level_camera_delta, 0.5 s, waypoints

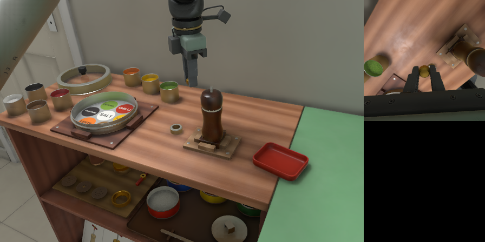R -2 333 695, 0 100 -1, 32 -1 -95, 21. Camera 462, -4 55 84, 100 7 0

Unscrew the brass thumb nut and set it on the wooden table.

R494585514500543500479
